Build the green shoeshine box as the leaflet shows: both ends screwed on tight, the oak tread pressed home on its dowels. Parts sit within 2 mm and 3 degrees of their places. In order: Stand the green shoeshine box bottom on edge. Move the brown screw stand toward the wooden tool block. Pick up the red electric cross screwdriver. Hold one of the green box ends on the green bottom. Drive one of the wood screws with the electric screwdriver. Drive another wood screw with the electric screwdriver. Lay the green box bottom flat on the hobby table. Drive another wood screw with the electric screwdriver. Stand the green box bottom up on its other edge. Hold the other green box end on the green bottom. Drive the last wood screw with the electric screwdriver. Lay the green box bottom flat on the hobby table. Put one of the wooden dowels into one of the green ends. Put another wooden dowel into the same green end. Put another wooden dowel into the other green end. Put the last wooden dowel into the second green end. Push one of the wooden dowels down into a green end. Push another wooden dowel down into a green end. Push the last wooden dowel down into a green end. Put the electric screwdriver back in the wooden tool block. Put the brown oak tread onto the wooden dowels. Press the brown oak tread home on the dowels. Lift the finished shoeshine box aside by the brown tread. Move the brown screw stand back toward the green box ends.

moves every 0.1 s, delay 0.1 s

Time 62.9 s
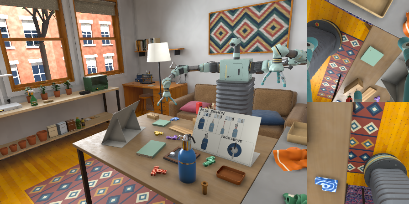C515 R526650770499600500590500544142t500391627i596555629m404555629e566564819 L719578616500600501524501403142t500582647i571459647m429459647e779536642

B485463516
B484458518
B484454520
B483450521
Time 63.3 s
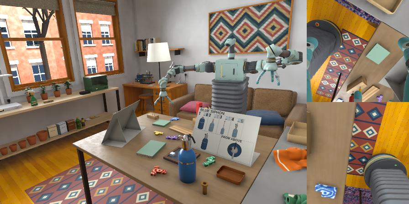C515 R516650778499600500588500548142t500391627i596555629m404555629e554564828 L716577632500600500528500404142t500582647i571459647m429459647e775536662

B482447523
B482444524
B481441524
B479438525
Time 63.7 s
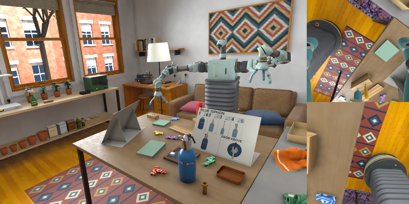C515 R501650785500600500584500554142t500391627i596555629m404555629e535564839 L711577653500600501535500406142t500582647i571459647m429459647e768537687

B477435526
B477433527
B476431527
B475430528
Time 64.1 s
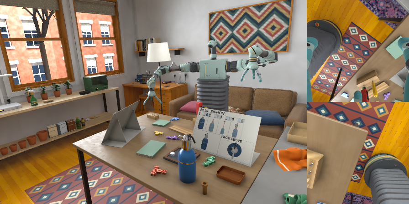C515 R485650791500600500581500559142t500391627i596555629m404555629e519564847 L703578674500600501541501409142t500582647i571459647m429459647e760537709

B475429528
B475428529
B475427529
B475427530
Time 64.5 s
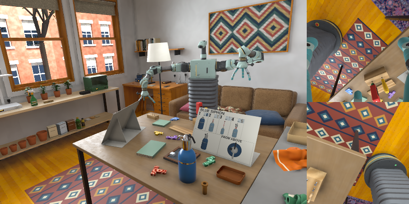C515 R463650800499600500575500567142t500391627i596555629m404555629e487564859 L691578703500600501549501413142t500582647i571459647m429459647e742537747

B475427529
B476427529
B476428529
B477429529
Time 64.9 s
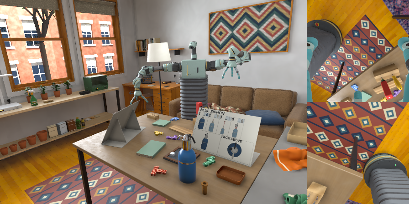C515 R442649807499600500569501573142t500391627i596555629m404555629e461564866 L677577729500600500556500417142t500582647i571459647m429459647e723537776

B477431528
B476432527
B476435526
B476437525
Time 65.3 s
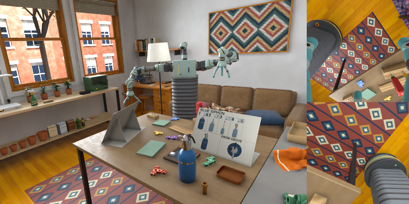C515 R421650809500600500562500578142t500391627i596555629m404555629e435564869 L661577751500600501563501422142t500582647i571459647m429459647e703536801

B477440524
B478442523
B480445522
B481449521
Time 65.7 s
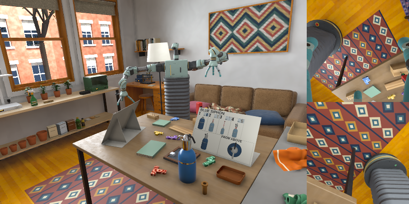C515 R403650811500600500557501582142t500391627i596555629m404555629e413564872 L647577771500600500568500427142t500582647i571459647m429459647e685536823

B483452520
B485456518
B486460516
B487464514
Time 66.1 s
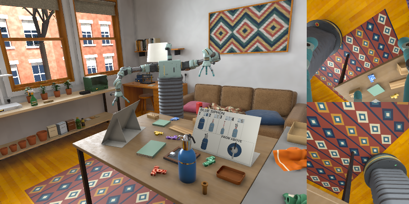C515 R388650811500600500552500585142t500391627i596555629m404555629e397564873 L634577785500600500572500431142t500582647i571459647m429459647e671536838

B488468513
B490473511
B492477509
B494482507
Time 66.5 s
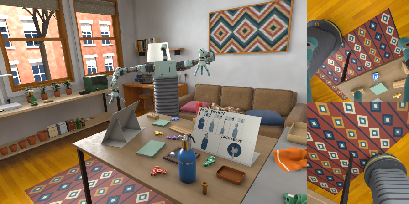C515 R379650812500600500549500587142t500391627i596555629m404555629e386564874 L626577794500600500575500433142t500582647i571459647m429459647e661536848

B495487506
B497492504
B498496502
B499495502
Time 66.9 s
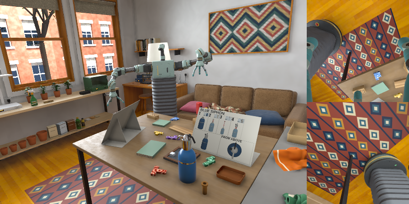C515 R375650811500600500548500588142t500391627i596555629m404555629e382564873 L622577797500600500576500435142t500582647i571459647m429459647e658537851

B499488505
B499479510
B498470515
B497461518
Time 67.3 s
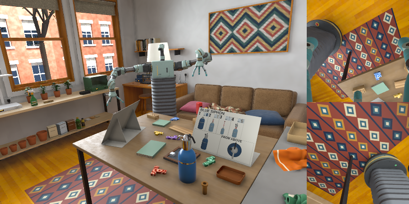C515 R372649808499600500546501589142t500391627i596555629m404555629e375564870 L620578799499600501577501436142t500582647i571459647m429459647e651536855

B496453522
B496446525
B496441528
B496438530
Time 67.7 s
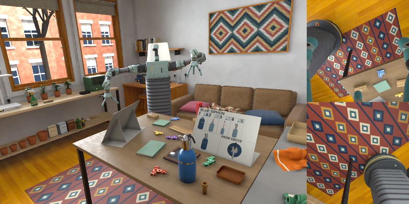C515 R357650801500600499540501592142t500391627i596555629m404555629e356564862 L605577808500600500581500441142t500582647i571459647m429459647e633536866

B495435532
B496433532
B497432533
B497432528
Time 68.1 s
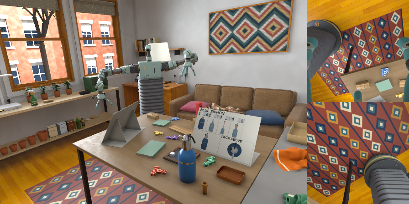C515 R343649786499600500531501595142t500391627i596555629m404555629e334564848 L588577818499600501586501450142t500582647i571459647m429459647e609536879

B496435527
B496442528
B497449526
B497456523
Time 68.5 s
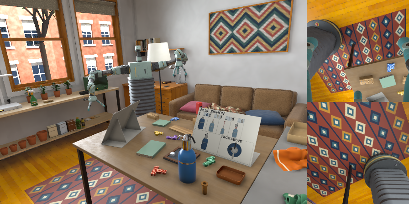C515 R324650773500600500524500597142t500391627i596555629m404555629e314564834 L566577823500600501590500456142t500582647i571459647m429459647e585537886

B496463519
B496471515
B498480510
B499489505
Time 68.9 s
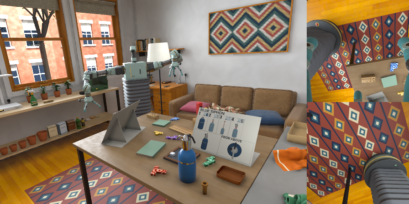C515 R317649766500600499519501598142t500391627i596555629m404555629e304564826 L556577828500600500592500461142t500582647i571459647m429459647e573537891

hold
B500497502
B500494503
B500490505
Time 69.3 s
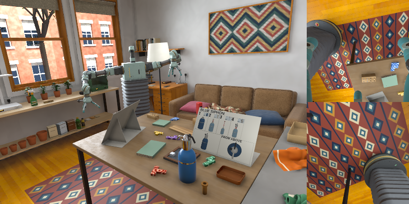C515 R317649763499600500518500598142t500391627i596555629m404555629e302564825 L556578828499600500592501462142t500582647i571459647m429459647e571537891

L494499497500500499500 B500487506
B500483508
B500479509
B500476511
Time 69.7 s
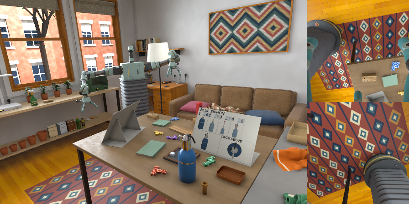C515 R313650760500600500516500599142t500391627i596555629m404555629e298564820 L550577828500600500593500464142t500582647i571459647m429459647e565537891

B500473512
B501469514
B502466516
B501463517
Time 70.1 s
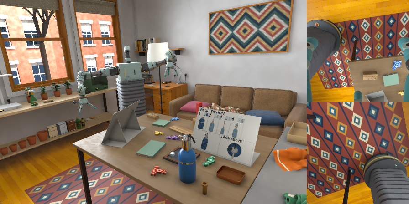C515 R307650750500600500512500599142t500391627i596555629m404555629e288564812 L542577828500600501594500467142t500582647i571459647m429459647e554537895

B500461518
B500459519
B501456521
B501453522
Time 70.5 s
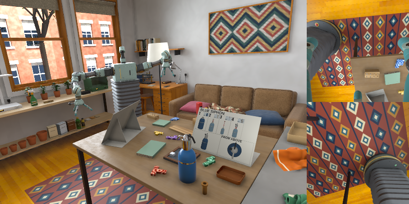C515 R300650741500600500507500600142t500391627i596555629m404555629e280564803 L532577830500600500596500472142t500582647i571459647m429459647e542537897

B501450523
B501447524
B501444526
B501443527
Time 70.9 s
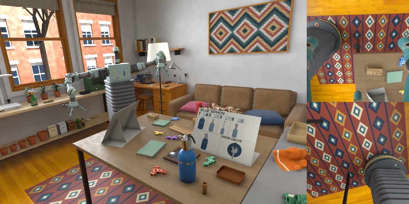C515 R291650723500600500500500600142t500391627i596555629m404555629e264564781 L514577829500600501598500479142t500582647i571459647m429459647e516537897

B501441528
B502438528
B502436529
B502435530
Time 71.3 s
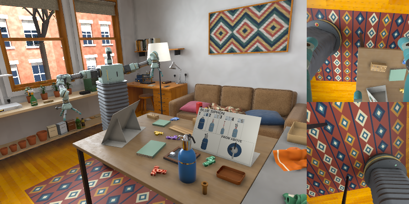C515 R283650707500600500493500600142t500391627i596555629m404555629e253564765 L498577829500600500599500486142t500582647i571459647m429459647e499537896

B502434531
B502432532
B502430532
B502429533
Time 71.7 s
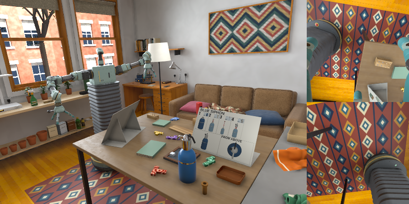C515 R273650682500600500483500598142t500391627i596555629m404555629e237564733 L476577825500600500600500496142t500582647i571459647m429459647e466537892

B502429533
B502428534
B502427534
B502426534
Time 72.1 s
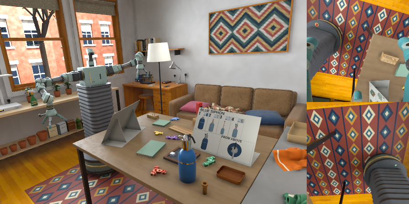C515 R267650657500600500473500596142t500391627i596555629m404555629e226564705 L454577819500600500600500506142t500582647i571459647m429459647e438537885

B502426534
B503426534
B503426534
B502426534
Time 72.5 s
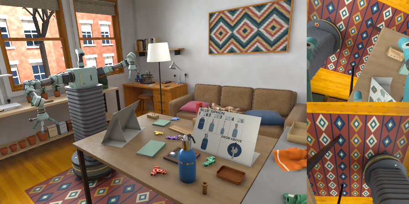C515 R263650632500600500464500593142t500391627i596555629m404555629e217564675 L433577811500600500599500516142t500582647i571459647m429459647e410537875

B502427534
B502428534
B502428533
B502428533
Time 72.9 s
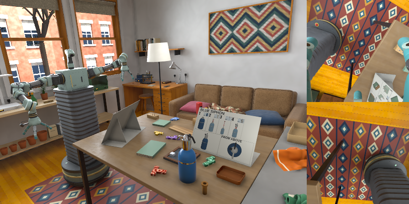C515 R261650609500600500456500590142t500391627i596555629m404555629e213564652 L415577803500600500597500524142t500582647i571459647m429459647e390537866

B502429533
B502431532
B502432531
B502434531
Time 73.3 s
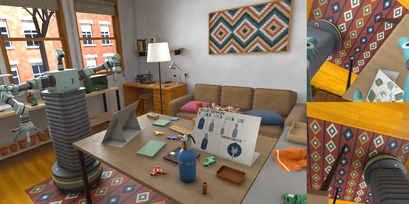C515 R262650581500600500446500584142t500391627i596555629m404555629e209564615 L394577790500600500594500535142t500582647i571459647m429459647e360537848

B502435530
B502437529
B502439528
B502441528
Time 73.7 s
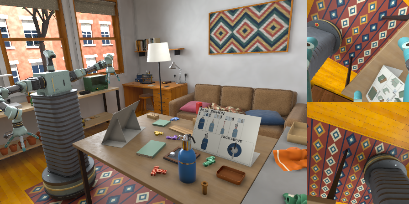C515 R265650558500600500439500579142t500391627i596555629m404555629e209564588 L379577778500600500590500543142t500582647i571459647m429459647e340537834

B501443527
B501445525
B501448524
B501450523
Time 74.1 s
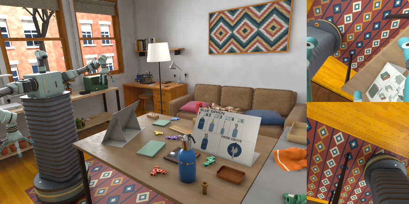C515 R269650539500600500433500575142t500391627i596555629m404555629e211564565 L366577767500600500587500549142t500582647i571459647m429459647e323537819

B501453522
B501456520
B501459519
B501461518
